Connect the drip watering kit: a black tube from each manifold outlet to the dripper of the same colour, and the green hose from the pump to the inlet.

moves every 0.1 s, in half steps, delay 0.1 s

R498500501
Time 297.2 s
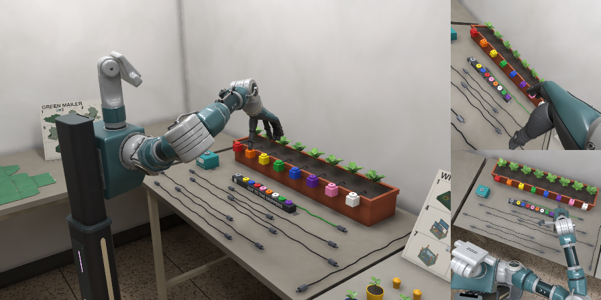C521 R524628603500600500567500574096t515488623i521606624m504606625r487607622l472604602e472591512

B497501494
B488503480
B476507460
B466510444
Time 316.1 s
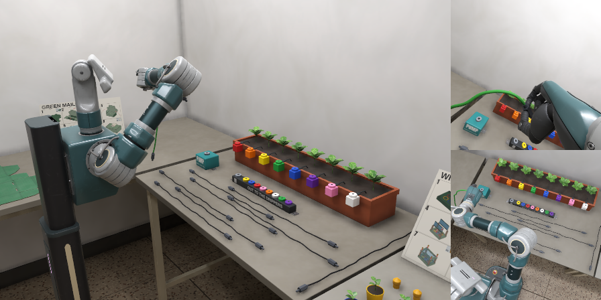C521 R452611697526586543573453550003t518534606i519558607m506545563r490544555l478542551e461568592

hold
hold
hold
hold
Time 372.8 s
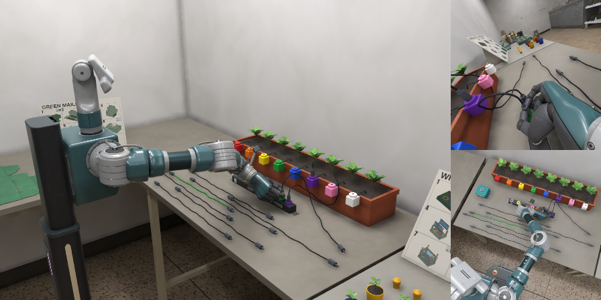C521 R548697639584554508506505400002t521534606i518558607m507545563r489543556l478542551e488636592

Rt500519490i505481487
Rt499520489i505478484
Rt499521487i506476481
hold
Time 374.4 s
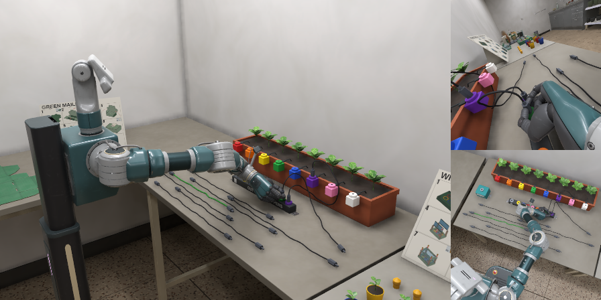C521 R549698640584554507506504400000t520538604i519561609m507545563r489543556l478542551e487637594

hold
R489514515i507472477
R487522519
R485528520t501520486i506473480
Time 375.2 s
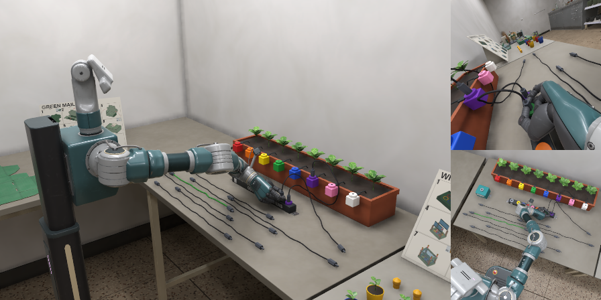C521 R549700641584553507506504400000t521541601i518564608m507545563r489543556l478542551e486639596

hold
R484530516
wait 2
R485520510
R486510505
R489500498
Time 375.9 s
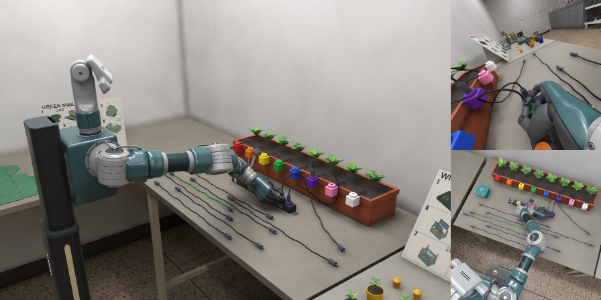C521 R549700641584553507506504400000t522542601i519564609m507545563r489543556l478542551e486639596

R489492495
R488492496
hold
R488494501t501518488
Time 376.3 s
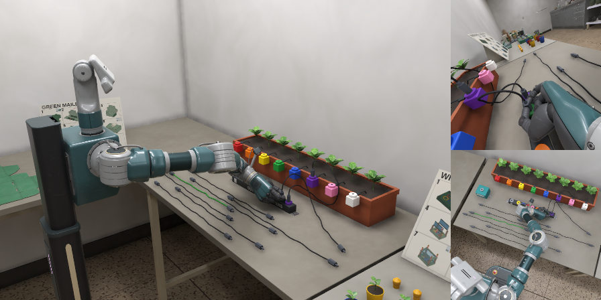C521 R549700641583555509508504400000t520540602i518563609m507545563r489543556l478542551e487637594

hold
hold
R490498500t501510494i503484491
Rt501500500i500499500
Rt500499500i500501500
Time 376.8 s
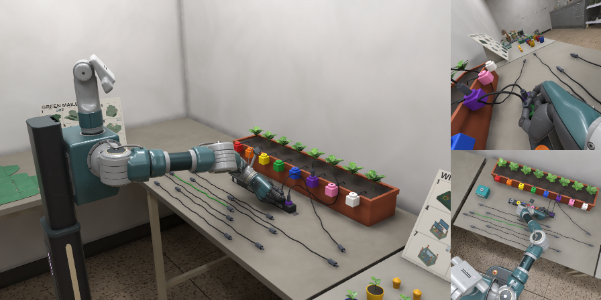C521 R549699641584554509507505400000t519539603i518562610m507545563r489543556l478542551e488637593

Rt500499500i500502500
R496500501t500499500i500502499
R496498501t500498501i500502499
R486484498t499490502i500507498m500499504r500498503l501498502
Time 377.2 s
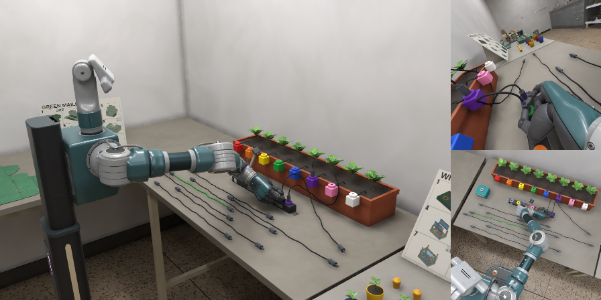C521 R548699641583555508507505400003t520537604i517565610m507545563r489543556l478542551e487637593

R477468492t498489503i499506497m500499506r500499503l500499502
R479452473500496503500i500504498m500500506r500498506l500499504
R488448455499492508500t499496500i500500499m499500506r500499503l501499503
R510454437495480518500t499498500m499500506l501498505
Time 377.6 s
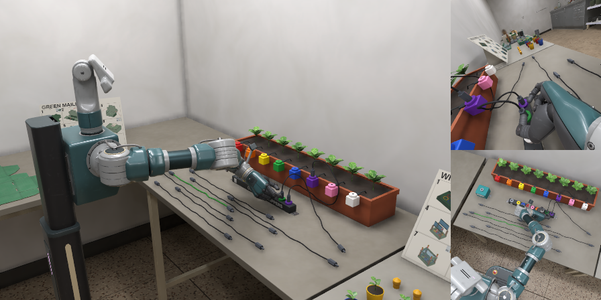C521 R544693637582556510509505400016t518526607i517571608m507544569r490541561l477541554e489633589

R524470434492470527500i500498500r500500502l501499504
R534484437491464533500i500499500r500501503l501499504
R534492447490462534500r500500502
R534496451486462532500r500500502
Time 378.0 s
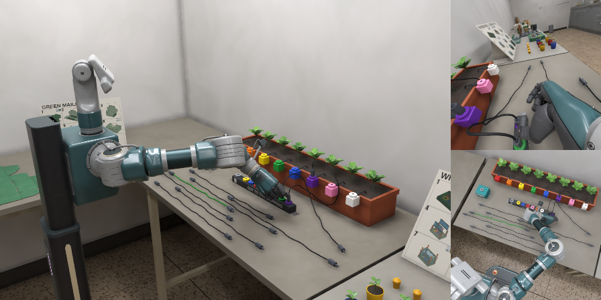C521 R549688625567571523528504404017t517525607i517569608m506544574r490541564l479539559e494623569

R535496453483462532500
R535498453482462530500
R536498450480462531500r500499501
R536498450478462528500
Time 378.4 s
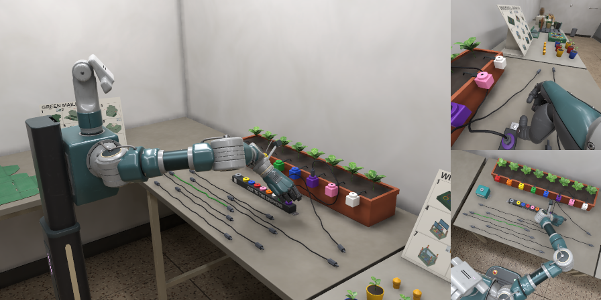C521 R555689615542586528552503414017t517525607i517569608m506544574r490541565l479539560e494618553

R536498450475462527500
R533498453474462526500
R533498453473462524500
R531500451472462522500
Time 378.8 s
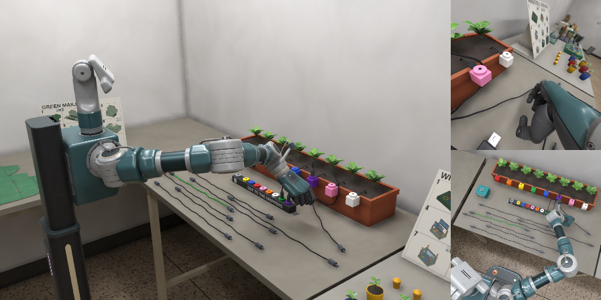C521 R561689605517596521572503430017t517525607i517569608m506544574r490540566l479539560e493617546

R533500450469462519500
R530500449468462517500
R530500449467462516500
R529500450466462514500
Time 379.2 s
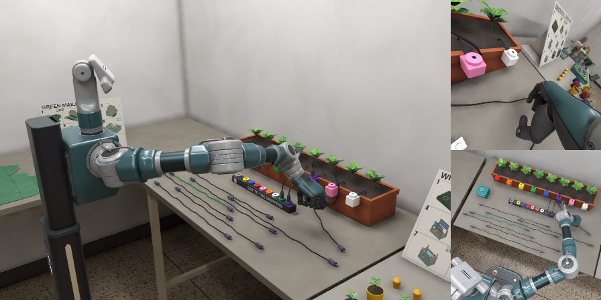C521 R568690594500600503587502451017t517525607i517569608m506544574r490540566l479539560e493617544

R528500449465462513500
R526500447464462508500
R526500447465462505500e502512499
R526502447463462504500e502518496
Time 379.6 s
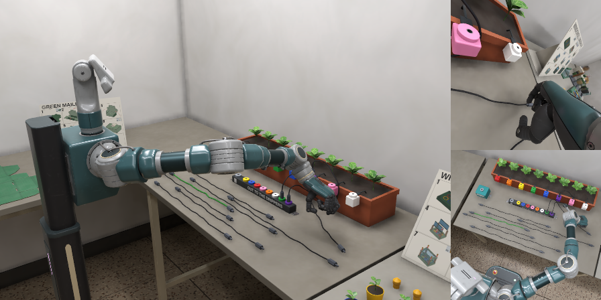C521 R573690582494597478597501475017t517525607i517569608m506544574r490540566l479539560e493617545

R525504448462462502500
R525508448463462499500e500518490
R523512449464464498500e498524484
R521520451465466495500e501524487
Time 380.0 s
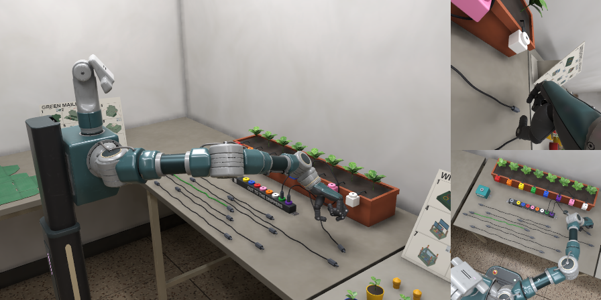C521 R579691571501588453600500501017t517525607i517569608m506544574r490540566l479539560e493619543

R519524457468466493500e498520484
R513532466474472494500e500532486
R510536473479478495500
R506536484
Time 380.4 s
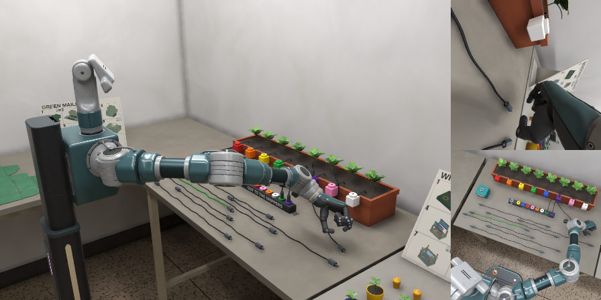C521 R584696562514577437598500522017t517525607i517569608m506544574r490540566l479539560e493624539

R501528492496496498500
R497514500
hold
hold
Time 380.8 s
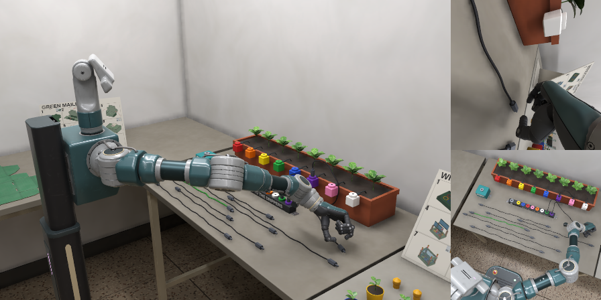C521 R585701560517574435597500526017t517525607i517569608m506544574r490540566l479539560e493628539

R500512500
R503526500
R504536502500502500500
R502534503
R498528501
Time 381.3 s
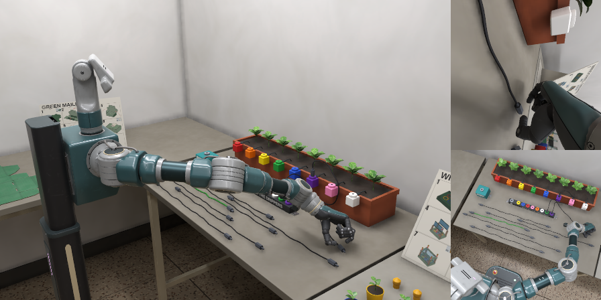C521 R586706560517574435597500525017t517525607i517569608m506544574r490540566l479539560e493630542

R497518500
R497508500
hold
hold
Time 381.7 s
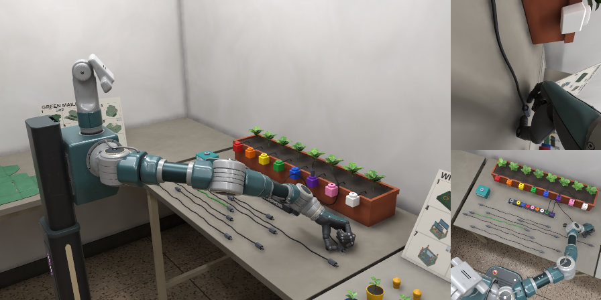C521 R586710560517574435597499525017t517525606i517569607m506544574r490540566l479539560e494633544

R498502497t501505500i500495500
hold
hold
Ri501495500
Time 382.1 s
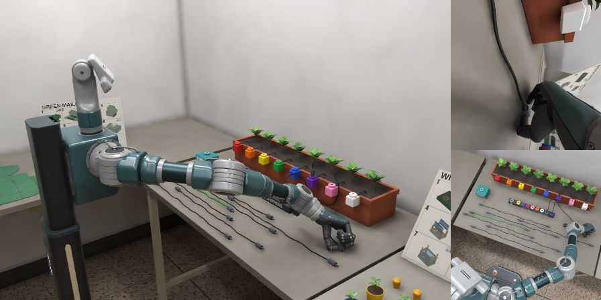C521 R586710560517574435597499525011t517528606i517566607m506544574r490540566l479539560e494633544

hold
Rt501501500i501496500
Rt500502501i500496501
Rt500503501i500496501
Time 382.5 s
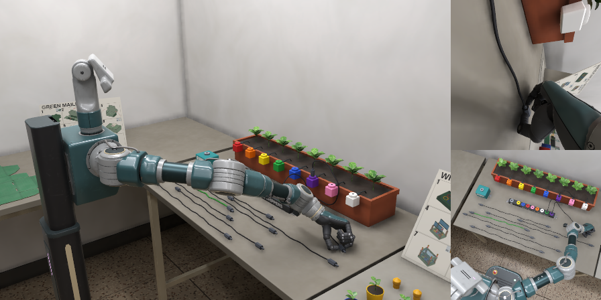C521 R586710560517574435597499525008t517530606i518563607m506544574r490540566l479539560e494633544

Rt500503500i500496500
R495504496t501504500i501495500
Rt501499500i500499500
Rt502509495i502490495m500500499r500500499l500501499
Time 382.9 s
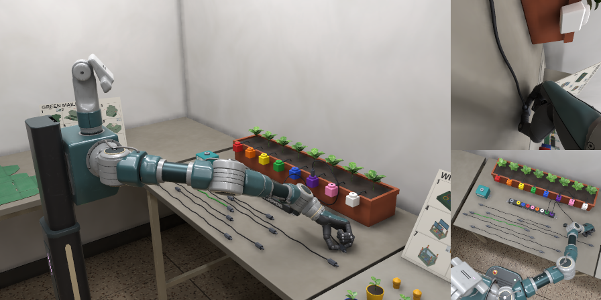C521 R586709560517574435597499525004t517533607i518560608m506544574r490540566l479539560e494633544

Rt503519489i504482488m500500497r500500497l500500497
R494502499t504525484i505477483l501500497
R494494499m500500497r500500497l501500497
R494484499t504524485i506477484m500500497r500500497l501501497
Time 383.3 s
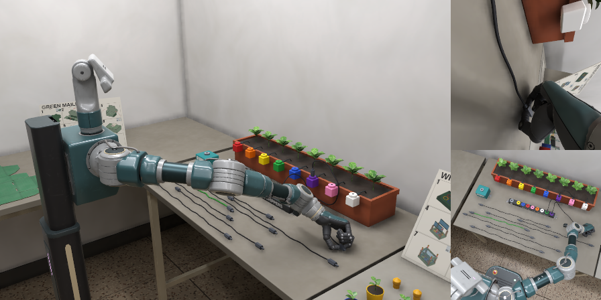C521 R586710560517574435597499525001t518535605i519559606m506544571r490540563l479539557e493633543

R497468500t503522486i505478485m500500497
R497458500t502518490i504481489m500500497r500500497l500500498
R496468501t500514492i503485491m500500497r500501497l500500498
R496486501t499510495i502489494m500500497l500500498
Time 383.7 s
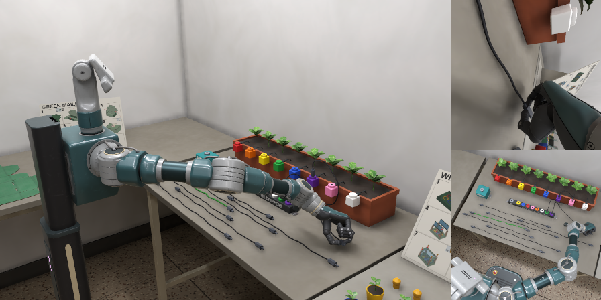C521 R586704560517574435597499525001t519535606i518558607m506544567r490540560l479540554e493630541

Rm500500497r500501497l500501498
Rt500510494m500500497l500501498
hold
R495488503m500501499r500501499l500501499
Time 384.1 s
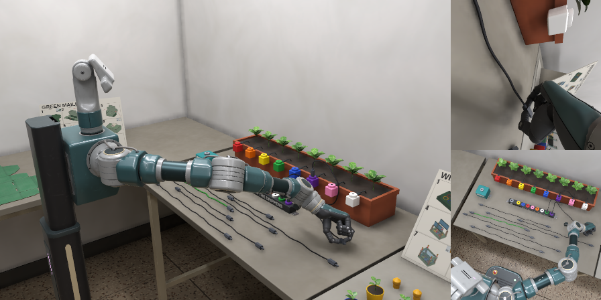C521 R586704560517574435597500525001t518535606i518558607m506544563r490541557l478541551e493629541

R492474513502502499500
R488456528508508501500
R483442541520516503500
R477432558531522505500
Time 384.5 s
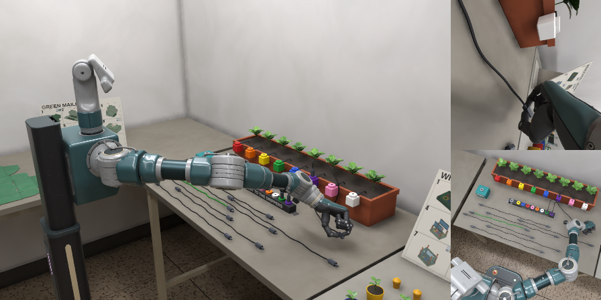C521 R585698563514577437598499521002t518534606i518558607m506545563r490542556l478541551e493627541

R472430571538528505500
R468430583541530503500
R467434589542530500500
R465440593540530498500
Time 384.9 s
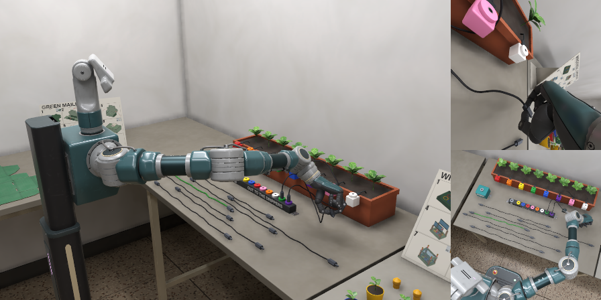C521 R580685579503591458600498502002t518534606i518558607m506545563r490542556l478541551e493622543

R464444594542530497500
R462450595541530496500
R462452595541528493500
R460458596539528490500e501482529
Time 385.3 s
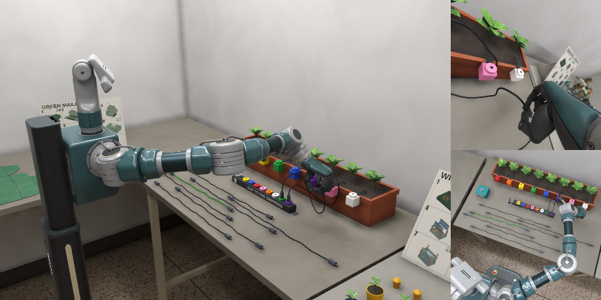C521 R573675599500599486598497480002t518534606i518558607m506545563r490542556l478541551e494618547

R459460598540530487500e501484533
R457464599538530485500
R457470602538528485500
R457474602537528484500
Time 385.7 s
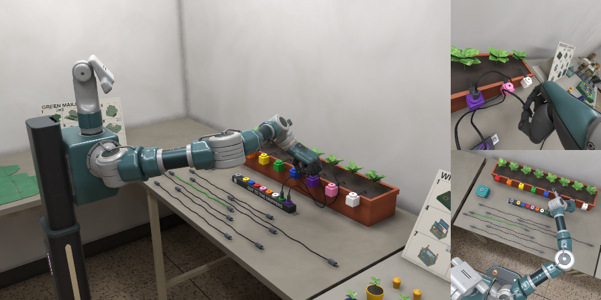C521 R566667620510599512592495460002t518534606i518558607m506545563r490542556l478541551e494615552

R454480601538528481500
R453484604537530476500
R450488603534530476500
R448492607533528474500
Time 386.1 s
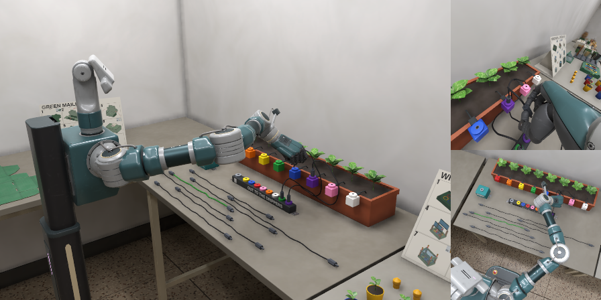C521 R559663642529590532581495441002t518534606i518558607m506545563r490542556l478541551e494615562

R448496607531528471500
R450502606531530468500
R451508608530530466500
R456516607527528466500
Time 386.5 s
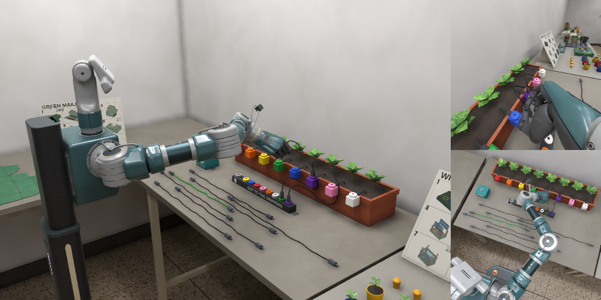C521 R551662664554574541566494425002t518534606i518558607m506545563r490542556l478541551e492618581

R463524604523528467500
R476532591519524472500
R486540571514516478500t501513493i503486491r499501500
R499538544508508487500t501516491i504484489
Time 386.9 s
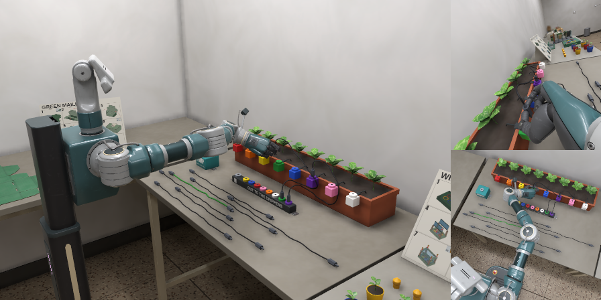C521 R546667684575554539551493414002t518535606i518558607m506545563r490542556l478541551e481627607

R506532523t501519489i504482487
R507518510t502521487i505480486
R502508503500500500500t501517490i504483489m500501499r500501499
R497502500t500513493i503486492m500501498r500501498l500501499
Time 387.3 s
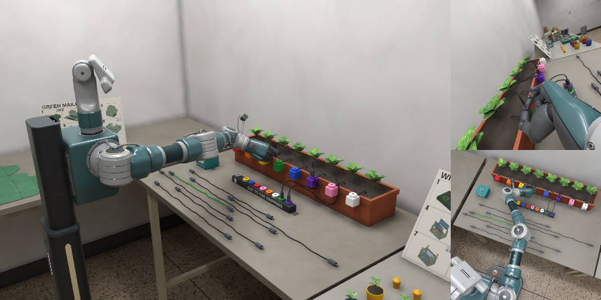C521 R547673689577550539548493413001t518535606i518558607m506545563r489543556l478541551e472635617

Rt500510495i502488494m500501499r500501499
Ri502488493
Rm500500501l501500501
hold
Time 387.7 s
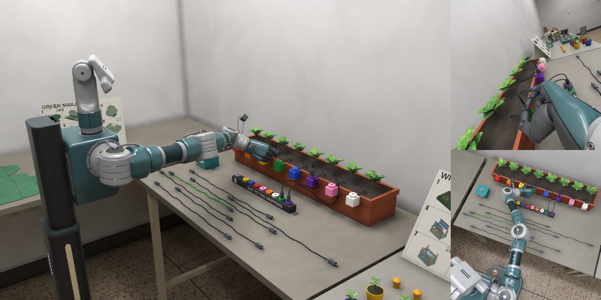C521 R547673689578550539548493413002t517534606i518558607m506546562r490544555l478542550e472635617

hold
R498498497
hold
hold
hold
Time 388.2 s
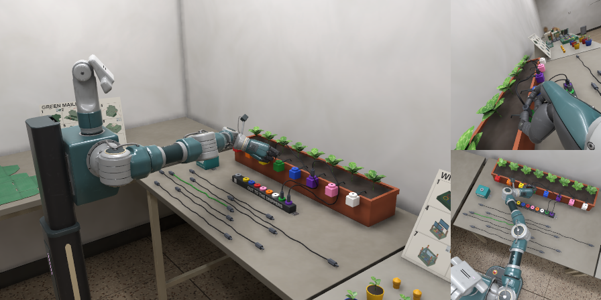C521 R547673689577550539548493413002t517534606i518558607m506546562r490544555l478542551e472635617

R503502498
R509504496
R511508495
R510506493
R508508494
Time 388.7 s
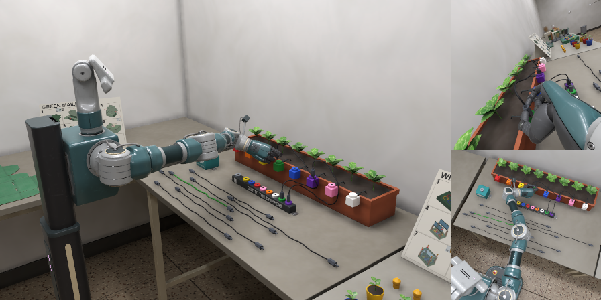C521 R549674688577550539548493413002t517534606i518558607m506546562r490544555l478542551e472636617

R507508495
R499512498
R496510501
R494514502t500513493i503486491
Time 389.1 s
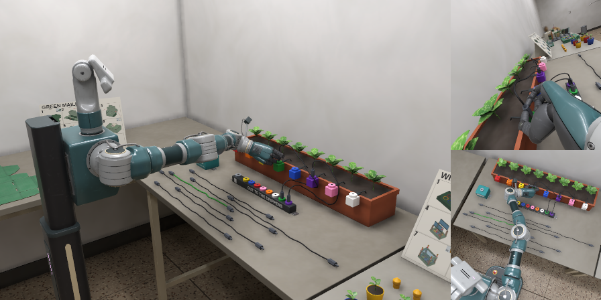C521 R551676688578550539548493413002t518534606i519558607m506546562r490544555l478542551e472637617

R494516502t500516491i503484489
R494514502t501518490i504482488
Rt501521488i504480486
Rt502523486i504478484
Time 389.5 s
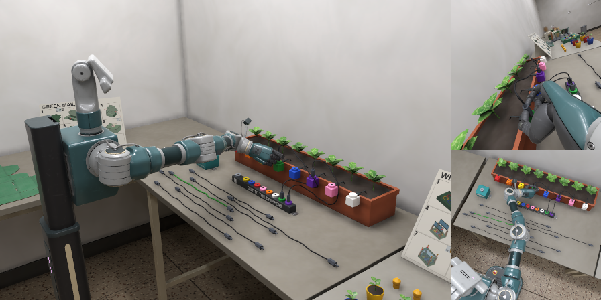C521 R551676688578550539548493413002t518535605i519558607m506546562r490544555l478542551e471638618

Rt502524485i505477482
hold
R492516503
R489522505
